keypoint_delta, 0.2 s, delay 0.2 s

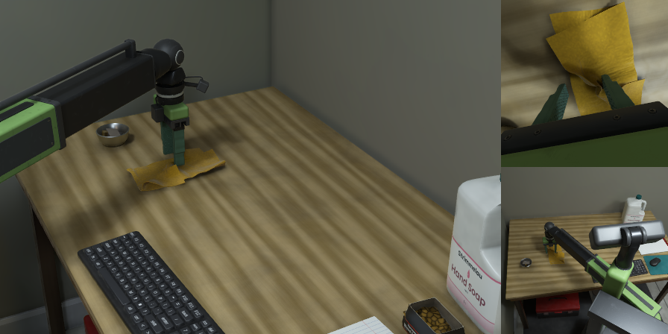R -199 919 1806, -1 100 0, 46 0 -89, 59. Camera 948, -1 47 88, 100 1 0

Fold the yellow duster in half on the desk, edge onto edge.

R500491501498500504503500496
